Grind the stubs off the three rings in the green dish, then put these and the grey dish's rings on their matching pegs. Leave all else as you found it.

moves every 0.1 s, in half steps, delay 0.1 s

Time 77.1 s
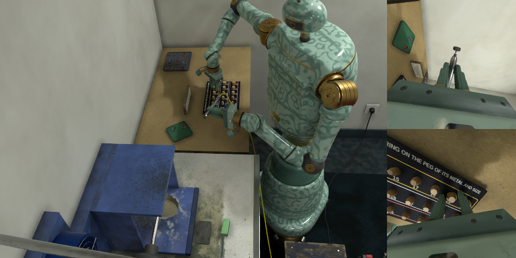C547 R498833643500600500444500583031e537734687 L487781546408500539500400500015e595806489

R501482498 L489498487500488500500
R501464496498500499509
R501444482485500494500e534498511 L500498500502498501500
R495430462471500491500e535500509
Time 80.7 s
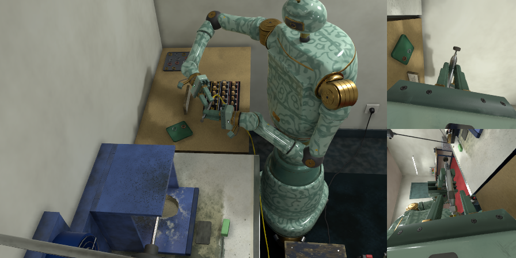C547 R492782557539529413462591513040e504737662 L484781543405500531500400500015e596807493

hold
hold
R500498500
hold
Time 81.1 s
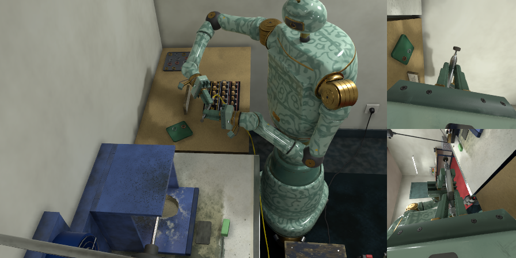C547 R492783556539529413462591513016e504737662 L484781543405500531500400500015e596807493

Le489492479
Le477486455
Le470482447
L500500500500502500500e468478446
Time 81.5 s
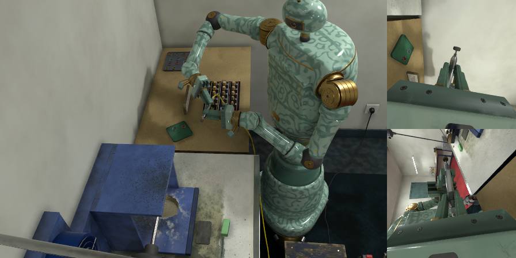C547 R492783556539529413462591513015e504737662 L484781543405500530500400500015e592804486

L500498500e465472445
R502498501501500502500 L502498501499502498500e464470449
R502500501502498509500 L501500498495502488500e464474464
R500500500504498516500 L501500498493500478500
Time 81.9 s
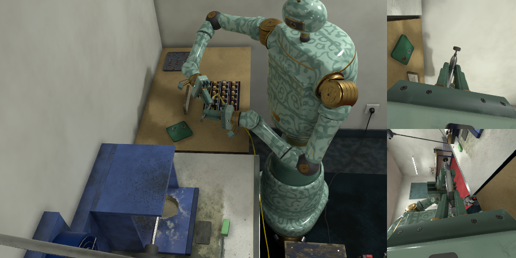C547 R492782556538530412460591513015e504737663 L484781543405502531498400501015e585799476

R500500500507498520500 L501500498491500471500
R499500502508500525500 L500500500490500466500
R501500502509500527500 L502500501489500464500
R499502502511498530500 L502500501489500462500
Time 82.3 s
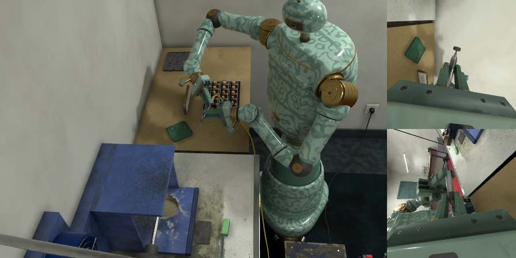C547 R492783556532540414446582518015e505734664 L484781543408526530476403509015e575794474

R499502502511498530500 L501500498488500460500
R500502500511498530500e500470500 L500500500488500458500
R502502501513498530500 L502498501486498457500e441464530
R502502501511498528500 L502498501486498459500e440456526
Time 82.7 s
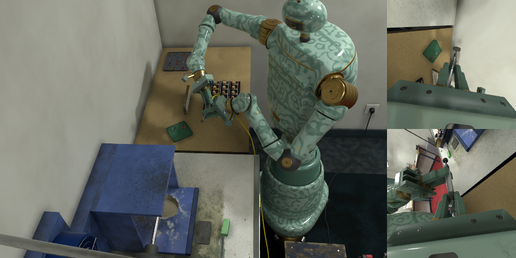C547 R491783556523551417430568523015e506729665 L485782543419553526450415517015e567789478

R500502500511498528500 L501498498488498460500
R500502500512498526500 L501496498489498462500
R500502500510500523500e499480498 L500496500488500466500
R499502502511500521500 L502496501490500468500
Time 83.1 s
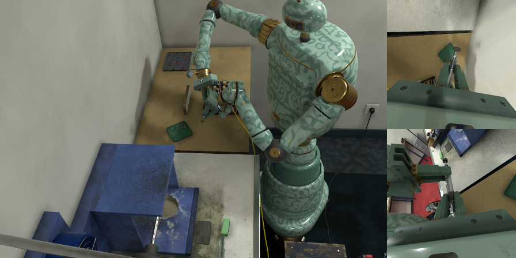C547 R491783556509561422416547527015e506722664 L485783543442580518425439526015e552778485

R501502502510500519500e499482496 L502496501492498473500
R500502500507500514500 L502496499495498480500
hold
hold
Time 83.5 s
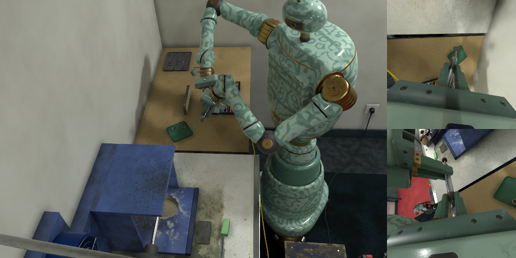C547 R491783556501565424411535529015e506719664 L485782543457589513415455529015e548772488

hold
hold
R501502502502500501525
hold
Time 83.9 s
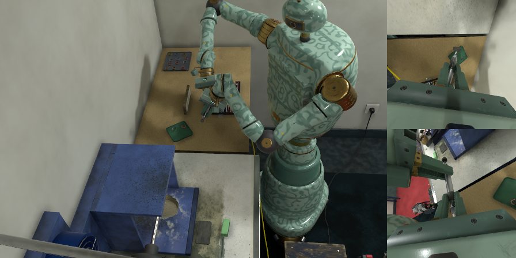C547 R491783556501565424411535529015e506719664 L485782543457589513415455529015e548772488

hold
hold
hold
R501488511 L500498500501498498500
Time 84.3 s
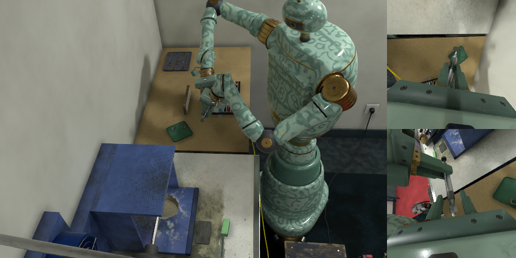C547 R491783557501566425411534529040e506719664 L485782543457590513415455528015e547772488

R502476525e526516534
R500464541e541530550 L501498502500500500500
R497462551504498501497e545526549 L502498501
R477488548514492504500 L508500486
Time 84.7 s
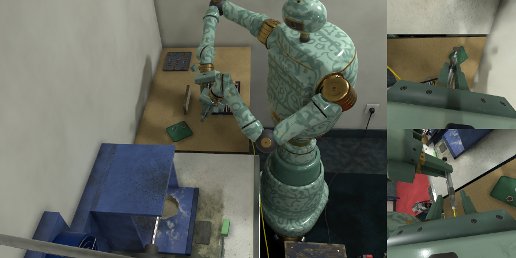C547 R491778563501566425411534530038e514724673 L485782543458590513415456528015e547771488

R452524535525486507500 L515506465501498496500
R435554518533482509500 L520510439500496494500
R430570507537482510500 L527512420500496492500
R429576504536482511500 L534512410498496491500e535508430
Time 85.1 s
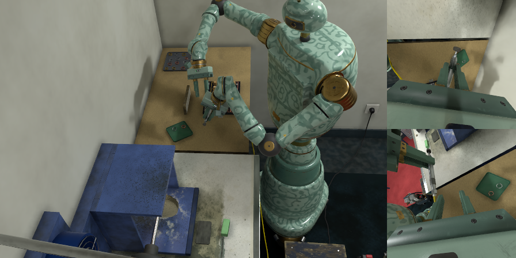C547 R482782570504577437407526526037e510722669 L488783536459591512414458527015e550772482

R431574505536482511495 L535512404498496491500e538506431
R430574507536482511500 L536514402499496489500e544502427
R428574506536482511500e453514411 L536514400499496489500e547500430
R426576506538480512500 L537514398498496491500e552498433
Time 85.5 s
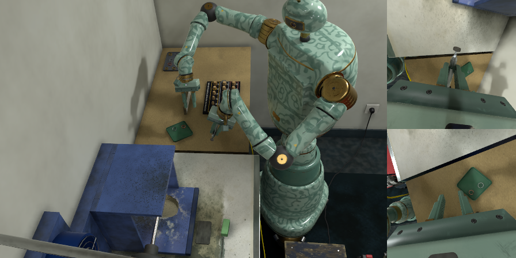C547 R464801571504593463402511515032e495721646 L497787512466594510410465525015e561774463

R430576507536480511500 L536514400499496489500e556498436
R436572506535482509500 L538514400499496489500e556496442
R447568507531484506500e481548414 L538514400498494491500e559496447
R462552505524488504500e490546435 L538514400498494491500e560494453
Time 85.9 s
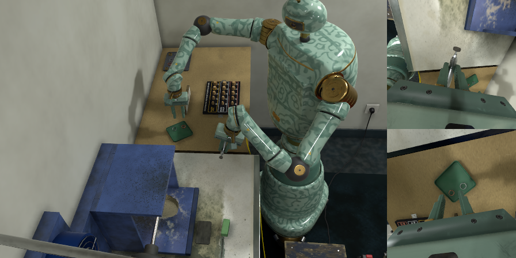C547 R451816572502599486400503504032e489726630 L504790493472595508407470523015e571774453

R477538502517492505500 L536512400499496489500e558492459
R487520501509494504500 L536512400499496489500e555490463
R496506501 L538514402498496491500e554492466
L537512404498496491500e551492472
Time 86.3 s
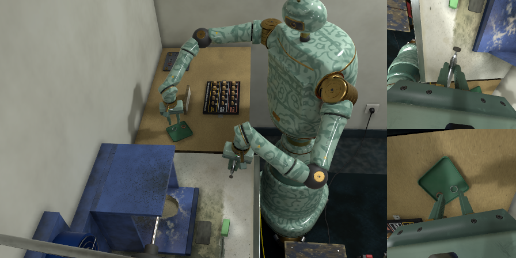C547 R445825572500600500400500496032e488733619 L513794468479598506404478519015e587772442

L538512402498496491500e547490477
L536512402498496491500e542490480
L536514400498496491500e537488483
L536512402498496491500e533488486
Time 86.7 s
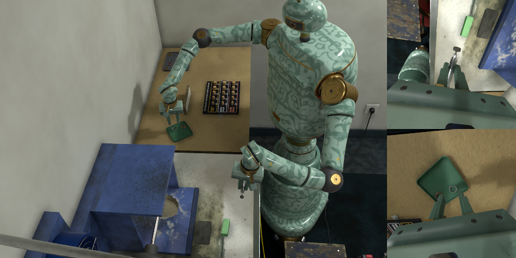C547 R445824572500600500400500496032e488733619 L521797446485599505403484517015e597770437

L538512402498494491500e526490488
L538512402496494491500e519492490
L537514404496496491500
L535520404498496491500
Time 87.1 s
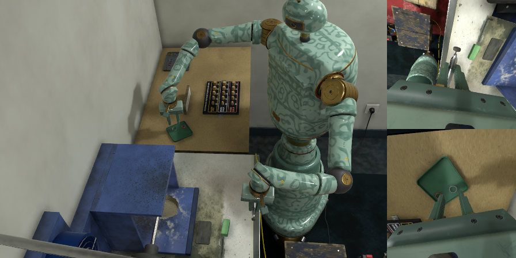C547 R445824572500600500400500496032e488733619 L530800425492600503401492513015e602768435

L531530411498496491500
L516550430496496491500
L495568455496496493500
L464564480
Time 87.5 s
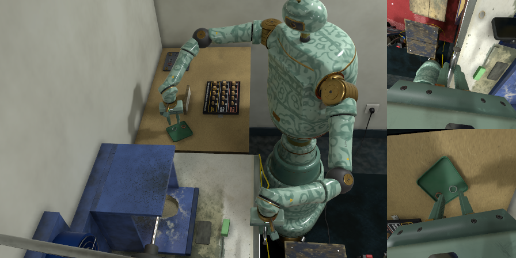C547 R445824572500600500400500496032e488733619 L535807408498600503401498511015e600769436

L438552500498500499500
L425544511
L424542513
L442544510
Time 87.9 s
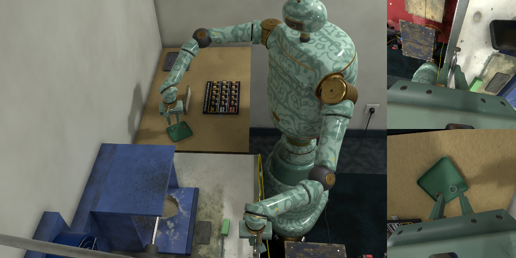C547 R445824572500600500400500496032e488733619 L524820406500600503400500510015e586772442

L463546507
L480542505
L491534504
L496526501
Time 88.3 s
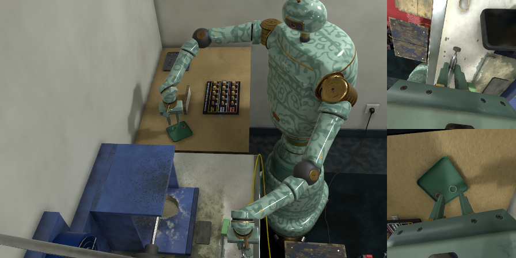C547 R445824572500600500400500496032e488733619 L515832407500600502400500510015e575770447

L498516501
L499508502
L502502501498500499517
hold
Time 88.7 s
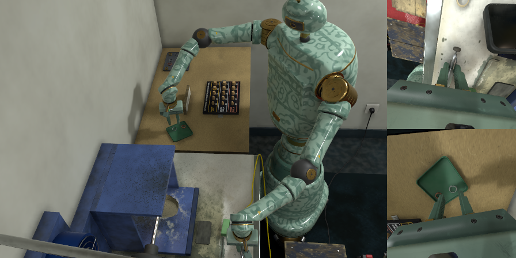C547 R445824572500600500400500496032e488733619 L515835407500600502401499510015e574770448

hold
hold
hold
hold
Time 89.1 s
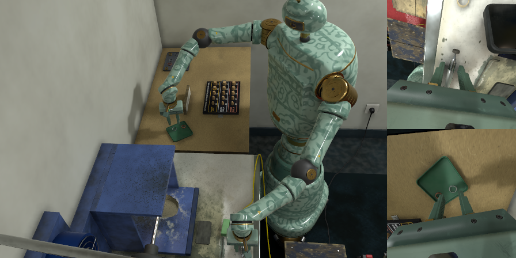C547 R445824572500600500400500496032e488733619 L515835407500600501401500510032e574771448

hold
hold
hold
hold
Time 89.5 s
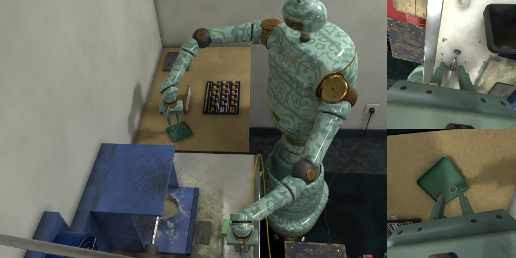C547 R445824572500600500400500496032e488733619 L515835407500600501401500510032e574771448

hold
hold
R498514501 L500482500
R496530501 L501462502500498500540
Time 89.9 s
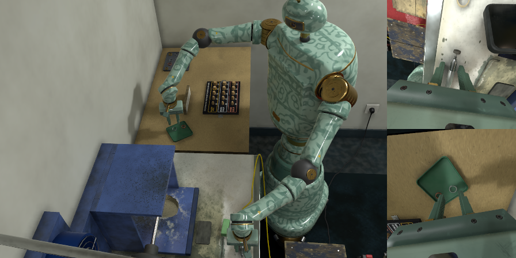C547 R445825572500600500400500496032e488734618 L515835407500600501401500510032e574771448

R498538501 L503440513500490500540
R498536499 L507426529500480500540
R500532500500500500500 L516430550500470500540
R502526501 L521444571500464500500
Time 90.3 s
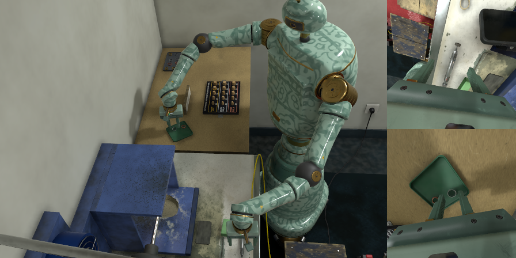C547 R444833572500600500400500496032e489740615 L516821412499600500400499499094e581774446

R502514501 L525458587501460498500
R502504501500500500468 L525468595501460498500
L527474596500462500500e543492476
R500498500 L526476598502462501500e539478469
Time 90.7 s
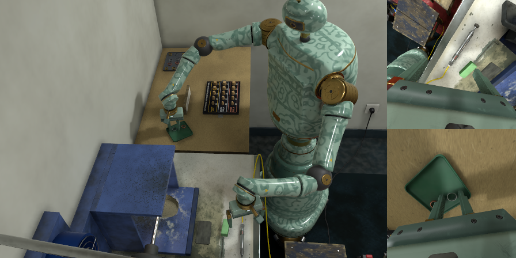C547 R444836572500600500400500497022e489742615 L521812431499600499405499470110e591777443

R500484500 L528476598504460499500e526474472
R503464503 L527474596502462499500e514474477
R517446513 L526476589502464499500e505474483
R534438521 L525478581502468499500e497476487
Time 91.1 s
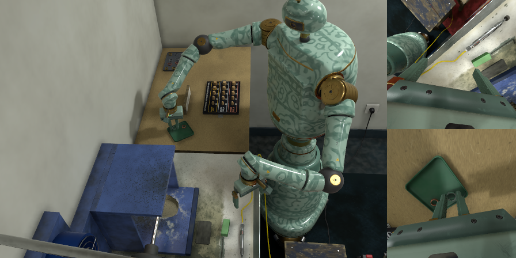C547 R444832572500600500400500496022e488739616 L526808449499600499415498447110e595773439

R561456526e507460570 L521484563502476499500e494482490
R583480530e513476576 L514490543502484499500e493488494
R591492530500500500500e515482568 L507494522502490499500
R595498531e521496571
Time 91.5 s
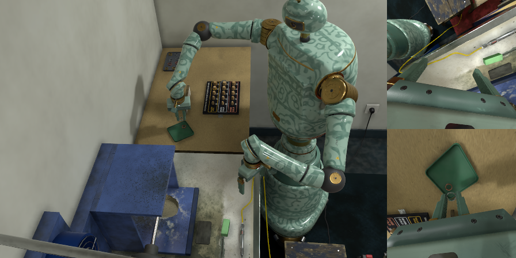C547 R459823579500600500400500496022e491728635 L530804464499600499427499431110e594768437

R595500533e521504563
R593500539e526508567
R589500548e533514573
R584500557e540516576
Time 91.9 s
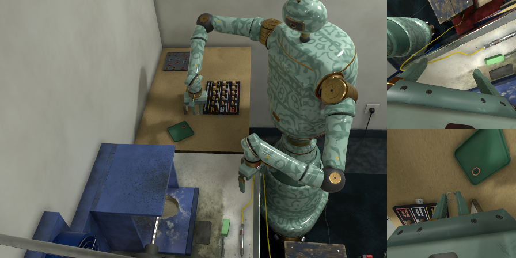C547 R477822586500600500400500496022e494729646 L530804464500600500428500431110e594768437

R576500567e549514581
R566500573e558512581
R558502581e571516585
R550500587500500500500e584512584
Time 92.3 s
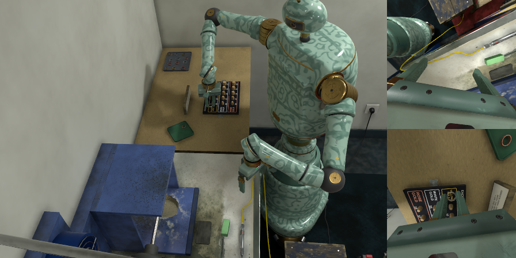C547 R495822603500600500400500496022e509734669 L530804464500600500428500431110e594768437

R547500589e593510578
R545500588
R541502581
R538508570
